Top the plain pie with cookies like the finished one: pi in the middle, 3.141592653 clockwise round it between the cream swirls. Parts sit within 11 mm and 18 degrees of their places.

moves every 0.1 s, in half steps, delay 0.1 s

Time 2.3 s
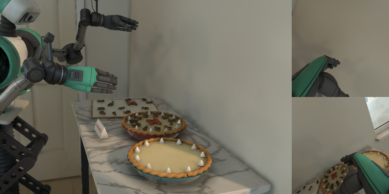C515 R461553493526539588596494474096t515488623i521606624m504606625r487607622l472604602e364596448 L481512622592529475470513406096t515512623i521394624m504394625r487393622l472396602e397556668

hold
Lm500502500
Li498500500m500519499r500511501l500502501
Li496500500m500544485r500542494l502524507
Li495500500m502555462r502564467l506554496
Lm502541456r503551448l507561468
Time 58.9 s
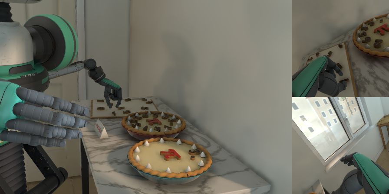C515 R467537361562539568575494435096t515488623i521606624m504606625r487607622l472604602e356576362 L465604587506599485408500460007t515469624i516438625m506457575r490460566l478461560e368570542

hold
L500500500
hold
hold
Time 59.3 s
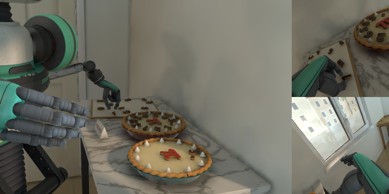C515 R467537361562539568575494435096t515488623i521606624m504606625r487607622l472604602e356576362 L464606589505599487408500461007t515469624i516438625m506457575r490460566l478461560e368570542

L502500500
L504502497
L507504495
L509506494502500500500
L510506496
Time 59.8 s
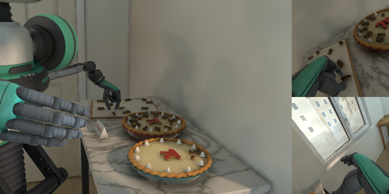C515 R467537361562539568575494435096t515488623i521606624m504606625r487607622l472604602e356576362 L464607589505599487408500461007t515469624i516438625m506457575r490460566l478461560e368570542

L510506496
L508506497500502500500
L506506497
L504508497
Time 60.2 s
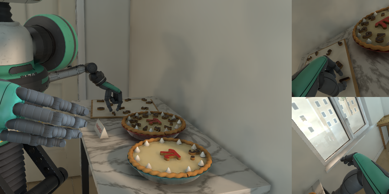C515 R467537361562539568575494435096t515488623i521606624m504606625r487607622l472604602e356576362 L466608588505599488408500461007t515469624i516438625m506457575r490460566l478461560e369571542

L504510497
L502510500
L500508500
L498506500
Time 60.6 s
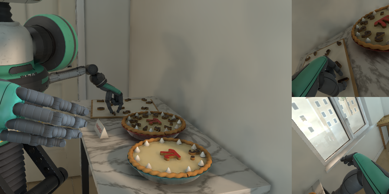C515 R467537361562539568575494435096t515488623i521606624m504606625r487607622l472604602e356576362 L467610587505599488408500462007t515469624i516438625m506457575r490460566l478461560e369571542

L500506500
L500504500
L500504500
L500504500
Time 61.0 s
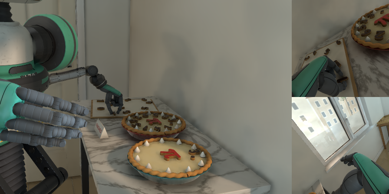C515 R467537361562539568575494435096t515488623i521606624m504606625r487607622l472604602e356576362 L467611587505599488408500462007t515469624i516438625m506457575r490460566l478461560e370572542

L500506500
L500506500
L500500500t500498500i500501500l501500499
Lt500494499i500505499m500500497r500500498l501499498
Lt500493498i500506498r500500497l501500497
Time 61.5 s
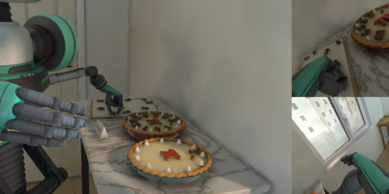C515 R467537361562539568575494435096t515488623i521606624m504606625r487607622l472604602e356576362 L467612587505599488408500461007t515469624i516438625m506457575r490460566l478461560e370572541

Li500505499m500500497r500500497l501500497
Lt500497499i500503499m500500497r500500497l501500497
Lm500500497r500500497
Lt500501501i500499500m500500497r500500497l500500498
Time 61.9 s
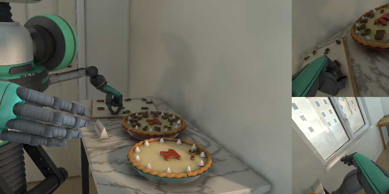C515 R467537361562539568575494435096t515488623i521606624m504606625r487607622l472604602e356576362 L467612587505599488408500462000t515463622i516443624m506457571r490460563l479461556e370572542

Lm500500497l500499498
Lr500499499
Lr500498499l500499500
hold
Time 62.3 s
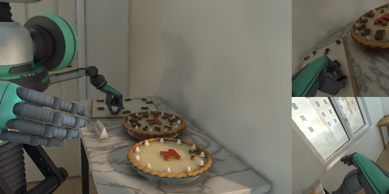C515 R467537361562539568575494435096t515488623i521606624m504606625r487607622l472604602e356576362 L467612587505599488408500461000t515464623i516442624m506456567r490460560l479460554e370572541

Lm500500501r500499500
hold
Lt500498501i500500502m500500507r500501506l500501505
hold
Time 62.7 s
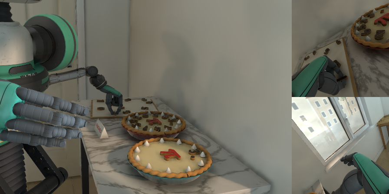C515 R467537361562539568575494435096t515488623i521606624m504606625r487607622l472604602e356576362 L467612587505599488408500462000t515464624i516442624m506456568r490459560l479459554e370572542

Lt500497501i500502501
Lt500495500i500503500
Lt500498499i500503499
Lt500494498i501507498m500500499r500500499l500500499
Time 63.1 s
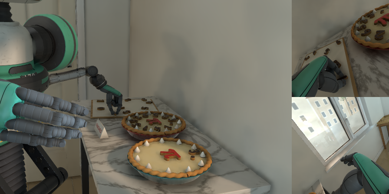C515 R467537361562539568575494435096t515488623i521606624m504606625r487607622l472604602e356576362 L467611587505599488408500462000t515463625i516442626m506456574r490460566l478461559e370572542

Lt500492497i501509497m500500497r500500497l501500497
hold
Lt501491497m500500497r500500497
Lm500500497r500500497l500500498
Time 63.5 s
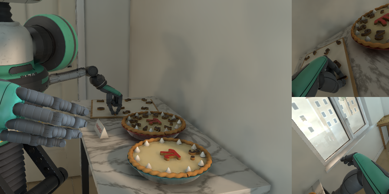C515 R467537361562539568575494435096t515488623i521606624m504606625r487607622l472604602e356576362 L467612587505599488408500462000t515462624i516443626m506456572r490460563l479461557e370572542

Lm500500497l500500498
Lm500500497r500500497l500500498
L500496500m500500497r499500497l500499498
L502478498500502500500
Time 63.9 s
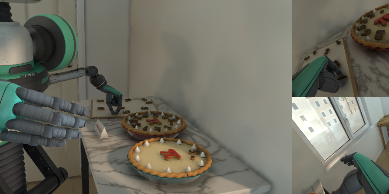C515 R467537361562539568575494435096t515488623i521606624m504606625r487607622l472604602e356576362 L467612587505599488408500462000t515462624i516443626m506456568r491460560l479460554e370572542

L507454491498506500500m500500497r500499498l500499498
L517426471494516499500
L530410450489528498500
L550420426485544496500m500499499r499499499l500499499
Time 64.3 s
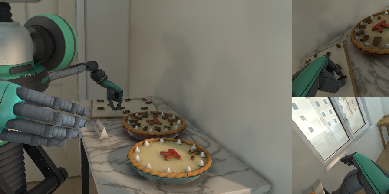C515 R467537361562539568575494435096t515488623i521606624m504606625r487607622l472604602e356576362 L468603585505599486406500466000t515462624i516443626m506456565r490459557l478459552e369570545

L567444407483554497500e558512557
L579466395486560498500e583528557
L585480392486562500500e596522561
L587490392486562502500
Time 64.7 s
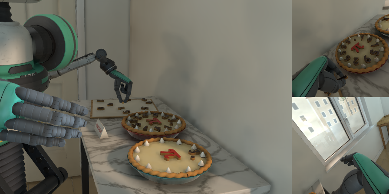C515 R467537361562539568575494434096t515488623i521606624m504606625r487607622l472604602e356576362 L479591567500597476400500500000t515462624i516443626m507455564r490458557l478458551e380570556

L587496392486562502500
L585500390488562502500
L584502386490564502500
L583502382492564501500
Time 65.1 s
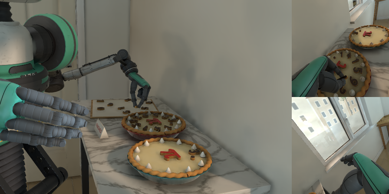C515 R467537361562539568575494434096t515488623i521606624m504606625r487607622l472604602e356576362 L496589545486595471409499542000t515462624i516443626m507455564r490458557l478458551e402570569

L577502381494564501500e648452536
L565502392496558501500
L553502404498550500500
L546500413498544498500
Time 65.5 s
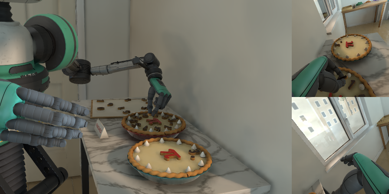C515 R467537361562539568575494434096t515488623i521606624m504606625r487607622l472604602e356576362 L510590522472593478437499577000t515462624i516443626m507455564r490458557l478458551e431561576

L537500423497540496500
L533502429499536496500
L529502430499534496500
L532502415499542494500
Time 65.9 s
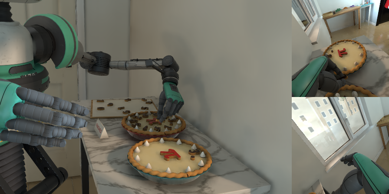C515 R467537361562539568575494434096t515488623i521606624m504606625r487607622l472604602e356576362 L517590508467593487461499592000t515462624i516443626m507455564r490458557l478458551e452554573

L535502395499554492500
L536500376500564490500
L533500373500566488500
L531502373498566486500
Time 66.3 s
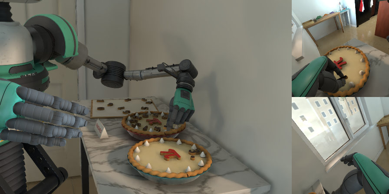C515 R467537362562539568575494434096t515488623i521606624m504606625r487607622l472604602e356576362 L524590489468595499495500600000t515462624i516443626m507455564r490458557l478458551e470562553

L530506377496564487500
L529512383495562485500
L530526391493560485500
L528534412491548485500
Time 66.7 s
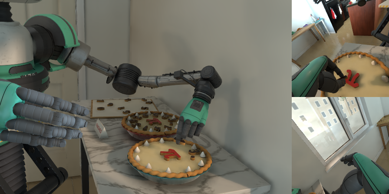C515 R467537361562539568575494434096t515488623i521606624m504606625r487607622l472604602e356576362 L531592465478597509540500592000t515462624i516443626m507455564r490458557l478458551e484558523

L522538439492532487500
L513530471494518491500
L505516491
L502504500
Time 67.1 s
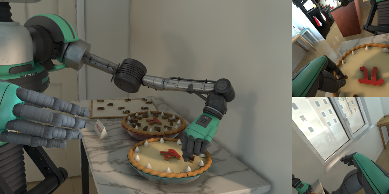C515 R467537361562539568575494434096t515488623i521606624m504606625r487607622l472604602e356576362 L536599451488599509562500579000t515462624i516443626m507455564r490458557l478458551e488551504

hold
hold
hold
L502502502500496500500
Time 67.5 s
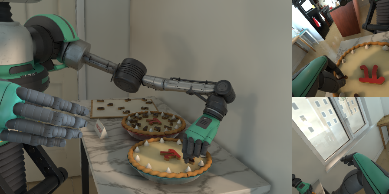C515 R467537361562539568575494434096t515488623i521606624m504606625r487607622l472604602e356576362 L536599451489599509562500578000t515462624i516443626m507455564r490458557l478458551e488551503

L503504506498494500500
L503508506498494500500
L503508504500496500500
L500508502
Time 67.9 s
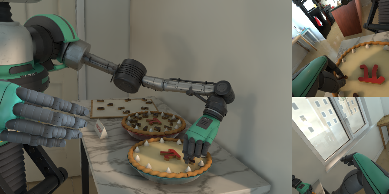C515 R467537361562539568575494435096t515488623i521606624m504606625r487607622l472604602e356576362 L536600452489599508560500580000t515462624i516443626m507455564r490458557l478458551e487552504

L500508500
L500510500
L500510500
hold
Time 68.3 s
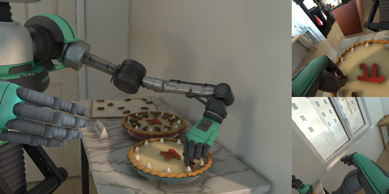C515 R467537361562539568575494434096t515488623i521606624m504606625r487607622l472604602e356576362 L537602452489599508559500580000t515462624i516443626m507455564r490458557l478458551e487552504

L500506500
L500504500
L500500500
hold
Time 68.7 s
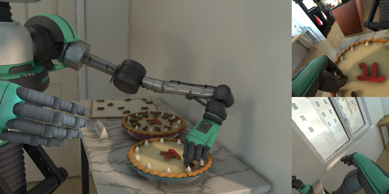C515 R467537361562539568575494435096t515488623i521606624m504606625r487607622l472604602e356576362 L537603452489599508559500580000t515462624i516443626m507455564r490458557l478458551e487552504

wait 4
Lt501493498r500499500
Lt500497499i500504499
L500498500t500501500i500499500r500501500
Lr500501500
L500496500t500501500i500498500
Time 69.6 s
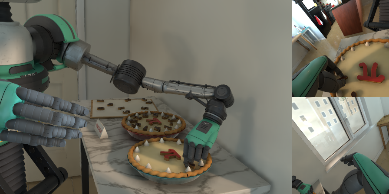C515 R467537361562539568575494435096t515488623i521606624m504606625r487607622l472604602e356576362 L537603452489599508559500580000t515463624i516443626m507455564r490458557l478458551e487552504

L500490502t500502500i500498500
L500482502t500503500i499497500
L505474503t500503500m500500501
L509470505m500500502r500501504l501502502
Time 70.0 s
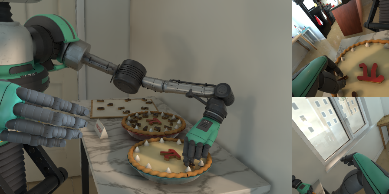C515 R467537361562539568575494435096t515488623i521606624m504606625r487607622l472604602e356576362 L537601452489599508559500581002t515465624i516440626m507455564r490459557l478458551e487552504

L513474506t500502500i500499500m500503505l501502503
L513482506m500501504r500499505l501502506
L509490503r500500505
L502496502m500500502r500500504
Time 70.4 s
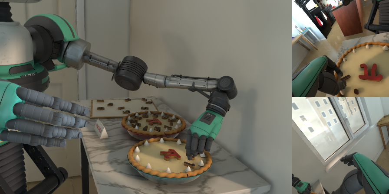C515 R467537361562539568575494435096t515488623i521606624m504606625r487607622l472604602e356576362 L539596453489599508559500580005t515467624i515438626m507457568r490459561l479460555e488548503

Lm500500502r500501503l500500502
Lm500500502r500500502l500500502
Lm500500502
L500488502500498502500t500505500i499495500m500500502r500500501
L501470504503494506500t500510500i499491500m500500502
